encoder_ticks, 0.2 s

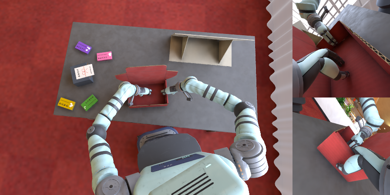R joints 30 41 -51 88 92 -49 -41, 419 -113 806, 10 11 -99, 18 97 13, 3, tips 15 38 101, 18 53 105, 4 54 105. L joints 48 24 -62 65 103 -59 -46, 450 24 795, 0 -1 -100, 3 100 -1, 26, tips 13 -21 105, 17 -59 106, 3 -59 106. Torso joints 334. Base. Camera 199 66 1886, 21 -4 -98, -27 -96 -2
2390,2509,1467,3054,3097,1492,1585,3,15,38,101,18,53,105,4,54,105,2592,2318,1346,2784,3219,1375,1530,26,13,-21,105,17,-59,106,3,-59,106,334,0,0,2048

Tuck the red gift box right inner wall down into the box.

2365,2506,1475,3073,3002,1547,1565,0,18,62,86,17,31,94,4,41,99,2588,2310,1347,2764,3222,1375,1513,32,12,-14,105,18,-58,105,3,-59,106,333,0,0,2048
